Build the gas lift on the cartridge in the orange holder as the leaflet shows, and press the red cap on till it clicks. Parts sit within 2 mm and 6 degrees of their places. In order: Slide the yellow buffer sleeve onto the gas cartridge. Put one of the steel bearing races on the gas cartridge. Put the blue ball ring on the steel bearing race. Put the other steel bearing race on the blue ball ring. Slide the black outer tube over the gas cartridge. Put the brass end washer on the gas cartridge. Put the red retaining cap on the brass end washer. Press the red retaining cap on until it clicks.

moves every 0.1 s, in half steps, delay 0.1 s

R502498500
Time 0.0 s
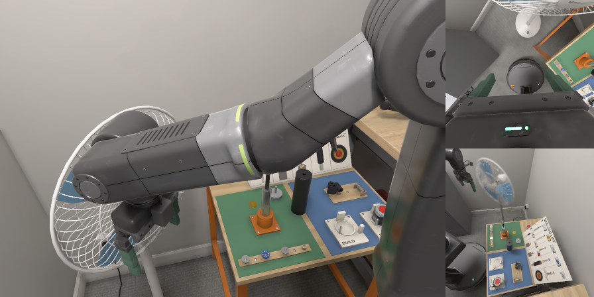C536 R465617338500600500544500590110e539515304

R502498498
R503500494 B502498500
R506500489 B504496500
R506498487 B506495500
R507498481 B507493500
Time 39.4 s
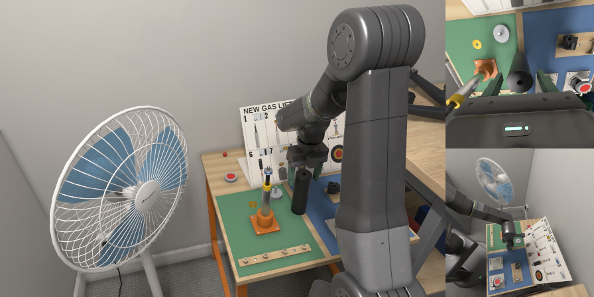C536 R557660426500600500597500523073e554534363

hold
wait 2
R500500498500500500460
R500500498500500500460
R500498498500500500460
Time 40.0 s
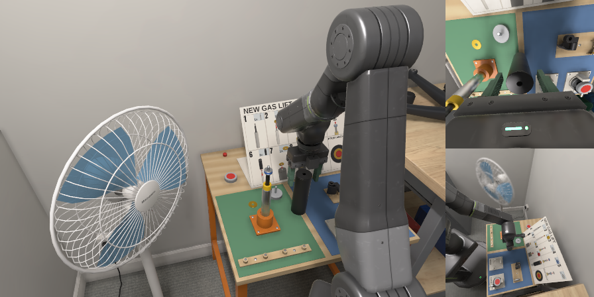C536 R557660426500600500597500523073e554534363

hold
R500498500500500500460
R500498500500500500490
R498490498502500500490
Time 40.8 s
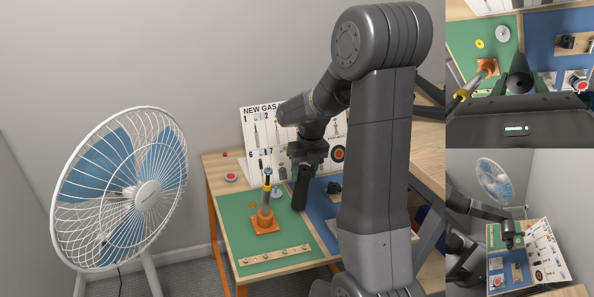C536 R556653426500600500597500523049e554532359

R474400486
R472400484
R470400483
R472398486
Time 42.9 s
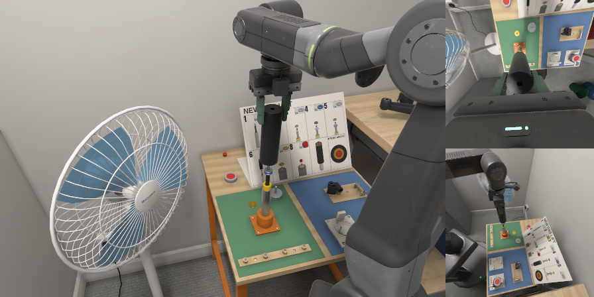C536 R527595411500600500597500523049e558524325

R500530498
R500530498
R500532498
R500536498
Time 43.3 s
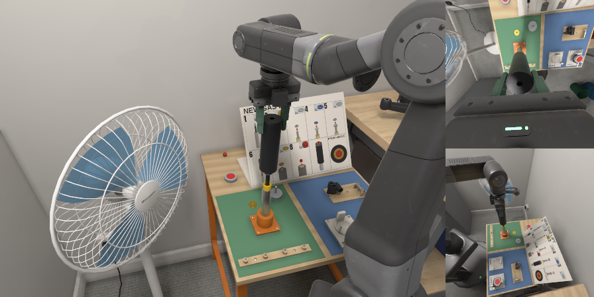C536 R527603412500600499597500523049e557524327

R500540498
R501548496
R500554498
R500552498
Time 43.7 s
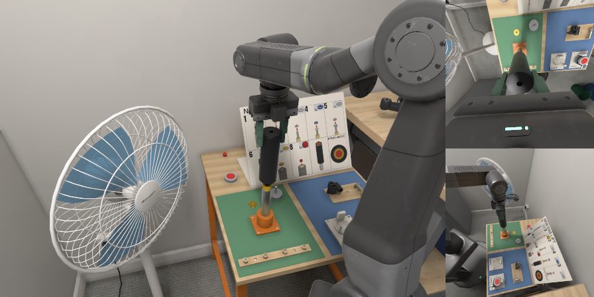C536 R527614411500600500597500523049e555524329

R500544498
R500542498
R500546498
R500552498
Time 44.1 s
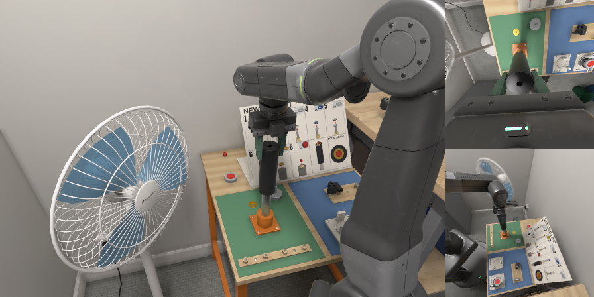C536 R527625412500600500597500523049e553525333

R500554498
R500550498
R501538496
R500526498
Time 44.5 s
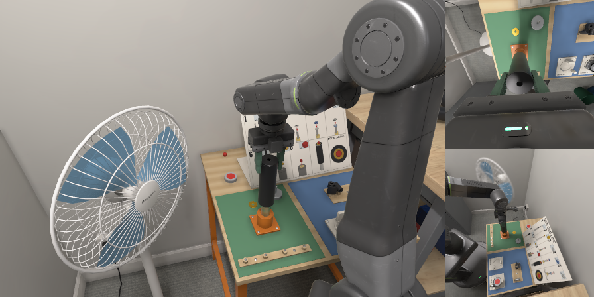C536 R527635412500600500597500523049e551526337

R500520498
R500518498
R500518498
R500512498
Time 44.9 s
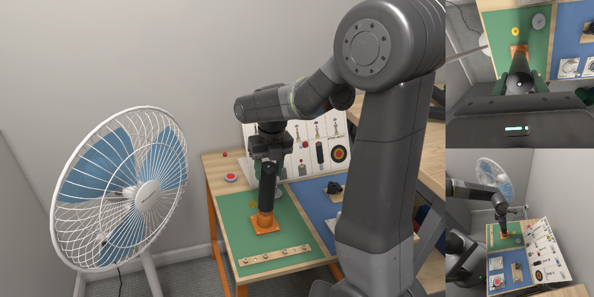C536 R527640412500600500597500523049e549527340

hold
hold
R500498498500500500510
hold
R500496498
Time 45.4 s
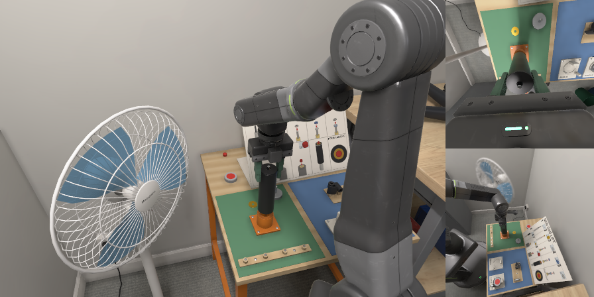C536 R527642412500600499597500523049e549527341

R500482498
R500464498
R500442500500500500492
R497428508
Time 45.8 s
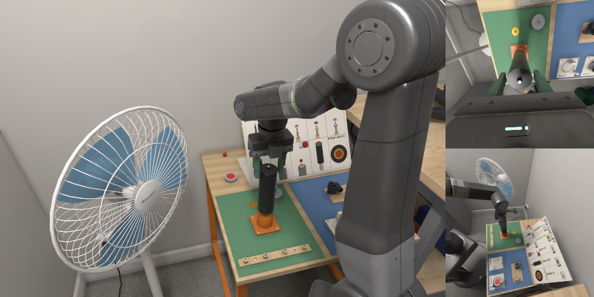C536 R527635412500600499597500523059e551526338

R486438538500510500500
R473464569500520500500
R467496586498526500500
R469522582500530500500
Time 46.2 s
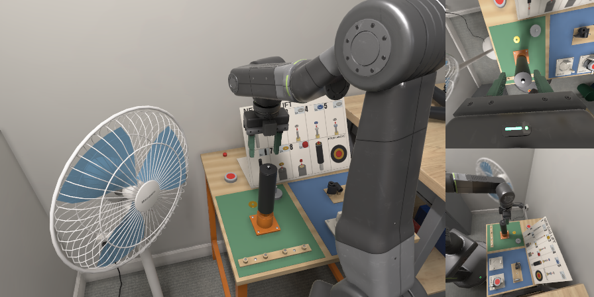C536 R523626422500600499599500514059e550527341

R479556561502530500500
R487582534502530500500
R494594513502528500500
R498598502502526500500
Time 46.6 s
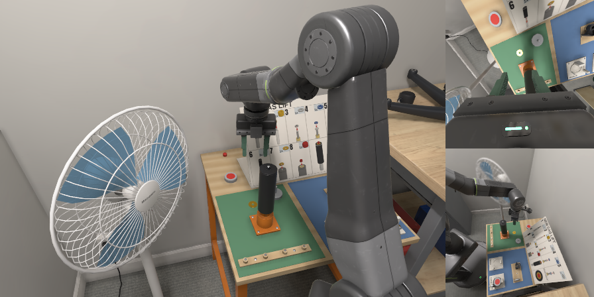C536 R519639433500600499600500492051e542533356

R501600496502524500500
R501600496502524500500
R500598498502526500500
R500598498502524500500
